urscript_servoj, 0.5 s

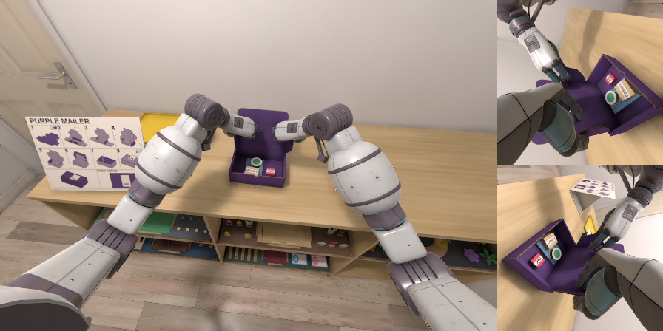R joints 39 24 -27 109 38 -72 -58, 725 -95 180, 63 -18 -76, 18 98 -9, 18, tips 22 42 150, 30 78 152, 6 83 152. L joints 39 24 -26 108 39 -73 -60, 731 103 182, 62 18 -77, -17 98 10, 35, tips 21 -32 152, 30 -85 153, 6 -89 154. Torso joints 554. Base. Head 6 50. Camera 124 7 710, 64 6 -76, 10 -100 0
servoj([0.6745, 0.4220, -0.4695, 1.9019, 0.6584, -1.2510, -1.0141]) # right
rq_move(216) # right
set_thumb([0.022, 0.042, 0.150]) # right
set_index([0.030, 0.078, 0.152]) # right
set_middle([0.006, 0.083, 0.152]) # right
servoj([0.6832, 0.4168, -0.4503, 1.8829, 0.6811, -1.2719, -1.0457]) # left
rq_move(181) # left
set_thumb([0.021, -0.032, 0.152]) # left
set_index([0.030, -0.085, 0.153]) # left
set_middle([0.006, -0.089, 0.154]) # left
set_torso([0.554])
set_base([0.000, 0.000, 0.0000])
set_head([0.0965, 0.8698])

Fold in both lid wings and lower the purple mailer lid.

servoj([0.6491, 0.4533, -0.4270, 1.8794, 0.8766, -1.1707, -1.1414]) # right
rq_move(254) # right
set_thumb([0.023, 0.053, 0.148]) # right
set_index([0.030, 0.070, 0.152]) # right
set_middle([0.006, 0.076, 0.152]) # right
servoj([0.6615, 0.4437, -0.4088, 1.8577, 0.8902, -1.2057, -1.1670]) # left
rq_move(230) # left
set_thumb([0.023, -0.046, 0.150]) # left
set_index([0.030, -0.076, 0.152]) # left
set_middle([0.006, -0.082, 0.153]) # left
